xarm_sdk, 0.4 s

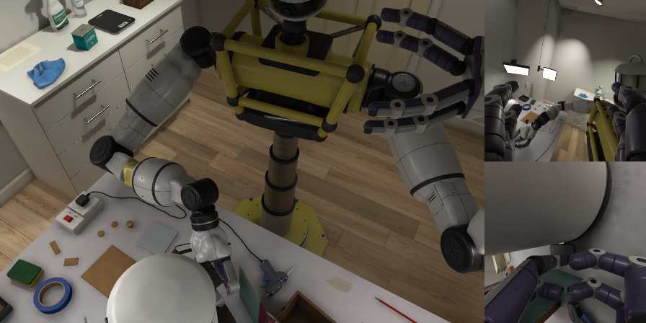R 721 24 66, 54 40 -74, -51 -55 -67, 0, tips 0 0 234, 29 18 174, -29 18 173, -29 -18 173. L 426 278 789, 11 -99 -7, -96 -13 25, 202, tips 29 117 235, 29 -117 234, -29 -117 234, -29 117 234. Camera 1125 263 1257, -60 -25 -76, -38 93 0
right.set_servo_cartesian([721.1, 24.5, 66.4, -137.8, -5.2, -47.5])
right.set_gripper_position(0)
right.move_thumb(0.2, 0.1, 234.3)
right.move_index(29.5, 18.1, 173.5)
right.move_middle(-29.5, 17.6, 173.2)
right.move_ring(-29.5, -17.6, 173.2)
left.set_servo_cartesian([426.4, 278.2, 789.4, 106.0, -75.1, -9.0])
left.set_gripper_position(850)
left.move_thumb(29.5, 116.9, 234.5)
left.move_index(29.5, -116.9, 234.5)
left.move_middle(-29.5, -116.9, 234.5)
left.move_ring(-29.5, 116.9, 234.5)

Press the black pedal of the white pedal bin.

right.set_servo_cartesian([720.6, 24.5, 62.4, -137.3, -5.2, -47.6])
right.move_thumb(0.3, -0.4, 234.2)
right.move_index(29.5, 18.8, 173.4)
right.move_middle(-29.5, 18.4, 173.4)
right.move_ring(-29.5, -18.4, 173.3)
left.set_servo_cartesian([426.0, 278.2, 789.5, 105.7, -75.1, -8.7])
